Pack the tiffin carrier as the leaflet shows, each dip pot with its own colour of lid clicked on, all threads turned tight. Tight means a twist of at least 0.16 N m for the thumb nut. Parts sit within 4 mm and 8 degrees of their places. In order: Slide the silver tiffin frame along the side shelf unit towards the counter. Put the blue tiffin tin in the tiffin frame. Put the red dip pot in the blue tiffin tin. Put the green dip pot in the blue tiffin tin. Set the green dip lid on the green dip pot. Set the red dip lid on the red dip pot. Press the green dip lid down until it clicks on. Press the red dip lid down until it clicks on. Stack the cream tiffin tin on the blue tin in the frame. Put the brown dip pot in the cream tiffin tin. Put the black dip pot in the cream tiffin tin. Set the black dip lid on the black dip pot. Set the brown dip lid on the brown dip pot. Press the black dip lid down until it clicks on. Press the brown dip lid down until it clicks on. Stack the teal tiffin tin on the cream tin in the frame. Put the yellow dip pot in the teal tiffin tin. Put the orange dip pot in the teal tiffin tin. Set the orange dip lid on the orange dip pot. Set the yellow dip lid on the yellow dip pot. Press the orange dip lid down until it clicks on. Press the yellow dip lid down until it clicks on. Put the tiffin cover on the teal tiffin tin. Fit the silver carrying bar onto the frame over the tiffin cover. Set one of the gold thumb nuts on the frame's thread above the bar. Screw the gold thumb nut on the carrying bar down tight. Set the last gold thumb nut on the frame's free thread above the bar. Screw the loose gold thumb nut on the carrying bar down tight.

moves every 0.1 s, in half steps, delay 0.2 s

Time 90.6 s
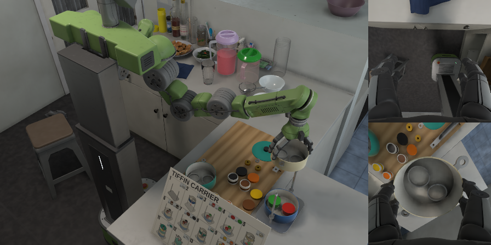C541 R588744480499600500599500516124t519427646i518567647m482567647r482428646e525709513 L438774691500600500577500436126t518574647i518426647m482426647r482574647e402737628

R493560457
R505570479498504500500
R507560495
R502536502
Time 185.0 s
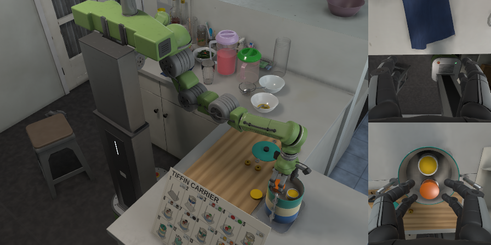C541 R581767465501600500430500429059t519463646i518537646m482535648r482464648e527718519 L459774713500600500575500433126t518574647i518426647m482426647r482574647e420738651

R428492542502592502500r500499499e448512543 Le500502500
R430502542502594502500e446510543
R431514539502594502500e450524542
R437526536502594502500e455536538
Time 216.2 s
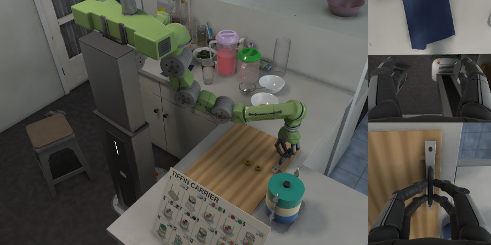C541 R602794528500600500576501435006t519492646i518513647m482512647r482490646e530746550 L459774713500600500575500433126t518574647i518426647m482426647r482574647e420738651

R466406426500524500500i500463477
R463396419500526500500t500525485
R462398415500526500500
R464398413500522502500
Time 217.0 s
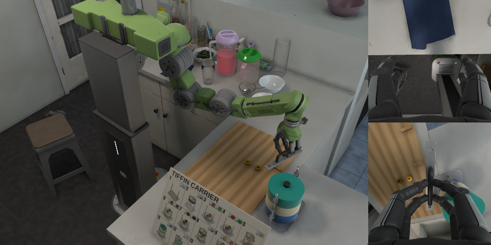C541 R590758495500600501557500418005t519492646i518513646m482511646r482490646e529722534 L459774713500600500575500433126t518574647i518426647m482426647r482574647e420738652

R485454409500466500500
R490472435500470500500
R494484462498480500500
R495492485
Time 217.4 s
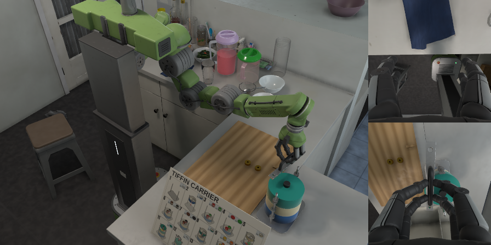C541 R587748477499600501573501431005t519492646i518513646m482511646r482490646e531710523 L459774713500600500575500433126t518574647i518426647m482426647r482574647e420738652

R497496496500498498500
R498496500500500498500
Re491474508
R496498501
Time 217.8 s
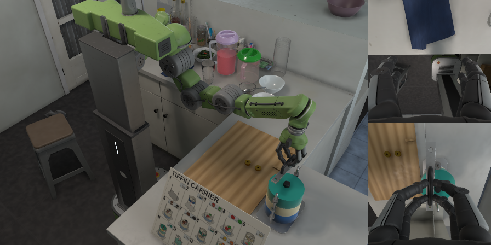C541 R587747475500600500575501434005t519492646i518513646m482511646r482490646e531710522 L459774713500600500575500433126t518574647i518426647m482426647r482574647e420738652

hold
R495498497
R495498481500498498500
R490500465502496498500e500490478
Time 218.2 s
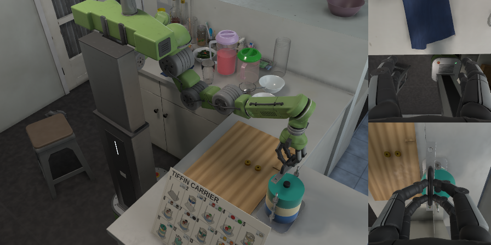C541 R587748475500600500575500434005t519492646i518513646m482511646r482490646e531710522 L459774713500600500575500433126t518574647i518426647m482426647r482574647e420738652

R488500453501496496500e501486469
R488500451501496496500e499488470
R489500459501498496500
R492498473502498498500
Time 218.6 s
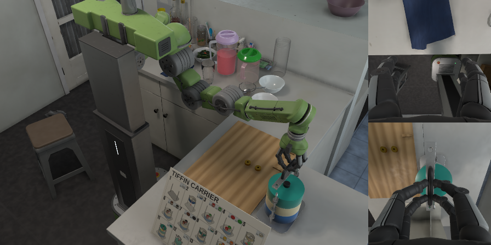C541 R586748468501600501577500436005t519492646i518513646m482511646r482490646e531708518 L459774713500600500575500433126t518574647i518426647m482426647r482574647e420738652

R494502487
R498506498
R498510500
R498508500
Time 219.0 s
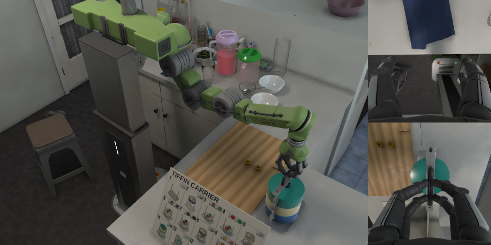C541 R585749462502600503578500437005t519492646i518513646m482511646r482490646e531707514 L459774713500600500575500433126t518574647i518426647m482426647r482574647e420738652

R496504501
R496500501
hold
Rt499525486
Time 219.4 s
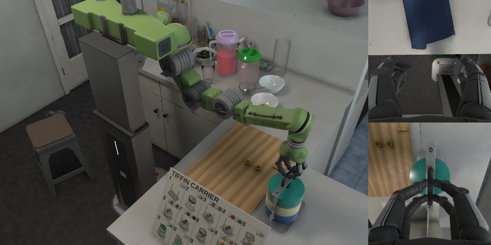C541 R585751463502600502578500437005t519492646i518513646m482511646r482490646e531709514 L459774713500600500575500433126t518574647i518426647m482426647r482574647e420738652

hold
R498500500
R498504500
R496506501
R496508501
R496512501
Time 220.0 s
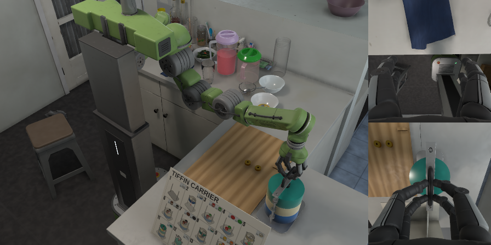C541 R585752463502600502578500437005t518492647i518513646m482511646r482490646e531710514 L459774713500600500575500433126t518574647i518426647m482426647r482574647e420738652

R498514500
hold
R498500500
hold
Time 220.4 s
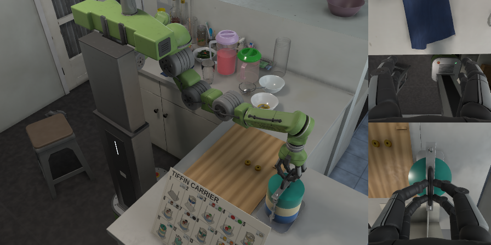C541 R585755463502600502577500437005t518492647i518513646m482511646r482490646e531711514 L459774713500600500575500433126t518574647i518426647m482426647r482574647e420738652

R496498501
Rt500519491i500471484m500472485r500526486
Rt500507497i500489496m500490496r500510496
Rt500499500i500501500m500501500r500499500
Rm500501500r500499500
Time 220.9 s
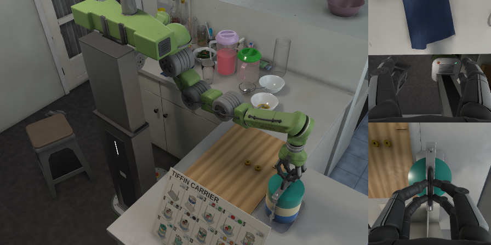C541 R585755463502600502578500437006t518491647i518513646m482512646r482490646e531712514 L459774713500600500575500433126t518574647i518426647m482426647r482574647e420738652

R496494501t500499500i500502500m500501500r500498500
R496474501t500498499m500501499
R497450505500494498500t500493499i500505499m500505499r500495499
R498442523500472498500t500488500i500510500m500511500r500489500
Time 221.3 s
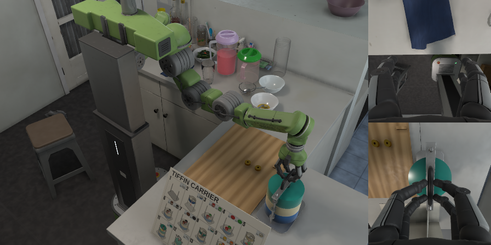C541 R585754463502600502578500437010t518489647i518515647m482514647r482487646e531712514 L459774713500600500575500433126t518574647i518426647m482426647r482574647e420738652

R497452543498448500500t500486500i500513500m500513500r500486500
R496472561498428500500i500508500m500509500
R495490570498416500500
R493512570498410500500e483516547
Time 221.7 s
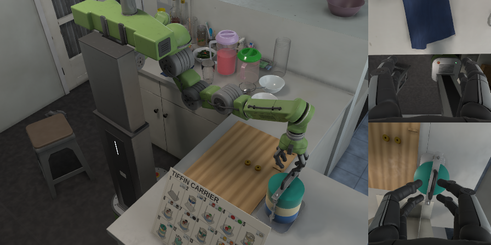C541 R584743470503600501593498464036t518475647i518526647m482525646r482475646e529704520 L459774713500600500575500433126t518574647i518426647m482426647r482574647e420738652

R491528568498410500500e481526546
R488548567500410502500e477534546
R486562565500410502500
R482576564498410502500
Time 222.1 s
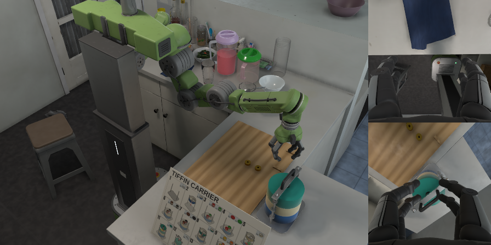C541 R583747482503600501598497519038t518473646i518527647m482527646r482473646e526708527 L459774713500600500575500433126t518574647i518426647m482426647r482574647e420739652

R482580562498412502500
R481586560498412502500
R481588560498412502500
R479590558500412502500
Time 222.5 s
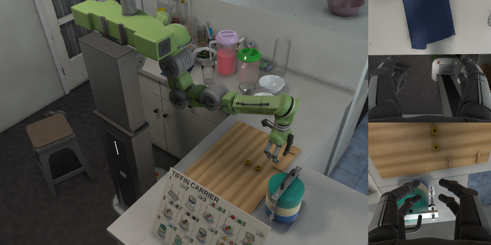C541 R580763495501600500568499574038t518473646i518527647m482527646r482473646e520717537 L459774713500600500575500433126t518574647i518426647m482426647r482574647e420739652

R479590558500412502500
R481590558500412500500
R481588558500414500500
R482578552500422500500
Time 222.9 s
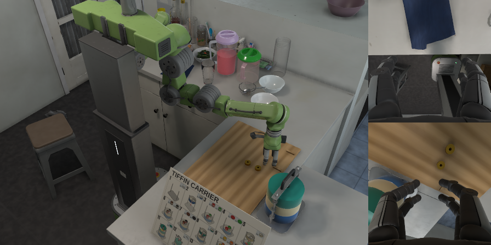C541 R576784509500600499503501600038t518473646i518527647m482527646r482473646e510729548 L459774713500600500575500433126t518574647i518426647m482426647r482574647e420739652

R485566543500436500500
R489546530502456500500
R493528517502474500500
R495512507500488498500
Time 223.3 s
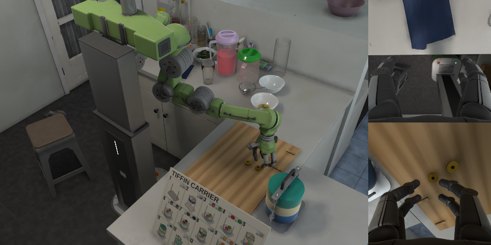C541 R574797517500600499460500592038t518473646i518527647m482527646r482473646e506733553 L459774713500600500575500433126t518574647i518426647m482426647r482574647e420739652

R496502503500496498500
hold
hold
R500514500
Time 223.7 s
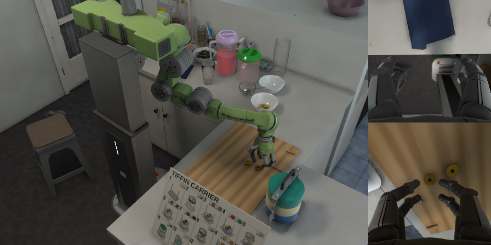C541 R573800519500600500452500588038t518473646i518527647m482527646r482473646e504735554 L459774713500600500575500433126t518574647i518426647m482426647r482574647e420739652

R500528502
R498532502
R498524500
R498514500
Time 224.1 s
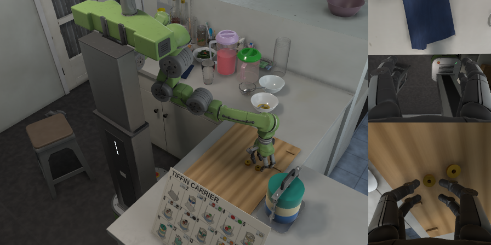C541 R574804519500600500453500588038t518473646i518527647m482527646r482473646e505737554 L459774713500600500575500433126t518574647i518426647m482426647r482574647e420739652

hold
hold
hold
Rt500505500i500495500m500495500r500505500e502524498
Rt500511500i500489500m500489500r500510500e502528498
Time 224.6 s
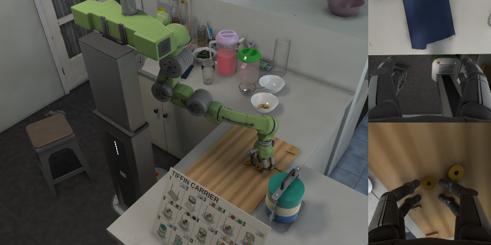C541 R574806519500600500453500588038t518473646i518527647m482527646r482473646e505738554 L459774713500600500575500433126t518574647i518426647m482426647r482574647e420738652

Rt500503499i500496499m500496499r500504499e502528498
Rt500506498i500490497m500490497r500510497e502530498
Rt500509496i500485494m500487495r500513495e502530498
Rt500511497i500485495m500486496r500514496e502530498
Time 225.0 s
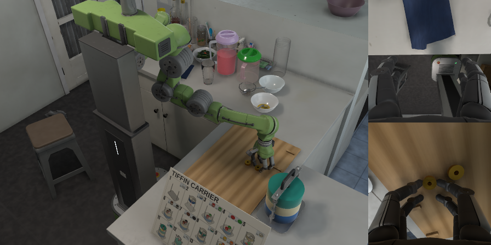C541 R574806519500600500453500588026t518479646i518521646m482520646r482479646e504739554 L459774713500600500575500433126t518574647i518426647m482426647r482574647e420739652

Rt500511497m500490497r500510497
R498494498500498500500t500512497i500485496r500506499
R501472496500494500500i500485495m500497499
R506446489500488500500t500511496
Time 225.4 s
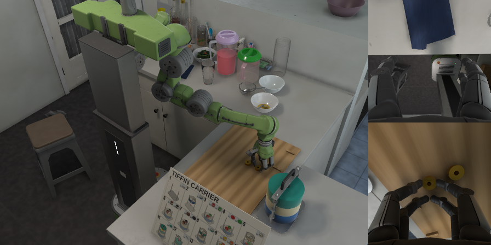C541 R574806519500600500453500588022t518481646i518519645m482507642r482492642e504739554 L459774713500600500575500433126t518574647i518426647m482426647r482574647e420738652

R516420473500470500500
R522406460500452500500
R530398449500438500500
R534398444500430500500
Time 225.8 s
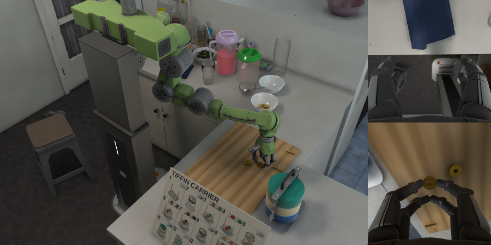C541 R575797517500600500444501583022t518482646i518520646m482507642r482493642e507734552 L459774713500600500575500433126t518574647i518426647m482426647r482574647e420738652

R537400439500424502500
R537402437500422502500
R536404435500420500500
R537404437500420498500
